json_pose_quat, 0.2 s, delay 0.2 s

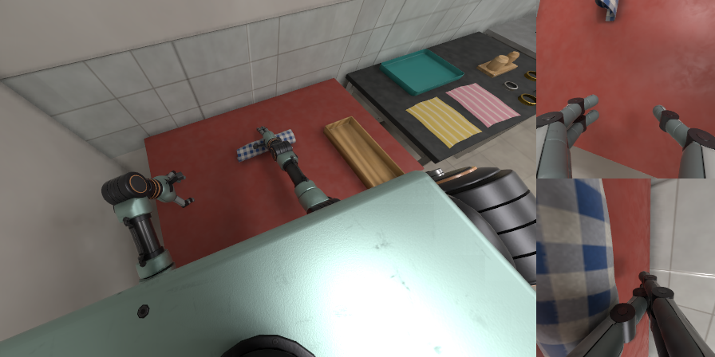R 673 -222 49, 86 2 -51, 51 1 86, 0, tips 0 27 140, 12 27 158, -12 28 158. L 474 164 127, 30 -29 -91, -95 -17 -26, 74, tips 0 46 146, 12 -45 147, -12 -45 147. Base. Camera 110 -23 743, 42 -17 -89, -38 -93 0
{"right": {"position": [0.673, -0.222, 0.049], "rotation": [0.346, 0.609, 0.621, 0.353], "gripper": 0.000, "thumb": [0.000, 0.027, 0.140], "index": [0.012, 0.027, 0.158], "middle": [-0.012, 0.028, 0.158]}, "left": {"position": [0.474, 0.164, 0.127], "rotation": [0.011, 0.734, -0.645, 0.214], "gripper": 0.074, "thumb": [0.000, 0.046, 0.146], "index": [0.012, -0.045, 0.147], "middle": [-0.012, -0.045, 0.147]}, "base": [0.000, 0.000, 0.000]}

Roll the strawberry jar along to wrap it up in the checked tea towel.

{"right": {"position": [0.737, -0.221, 0.053], "thumb": [0.000, 0.051, 0.118], "index": [0.012, 0.016, 0.157], "middle": [-0.012, 0.015, 0.157]}, "left": {"position": [0.475, 0.163, 0.127], "rotation": [0.012, 0.734, -0.645, 0.214], "gripper": 0.075}}
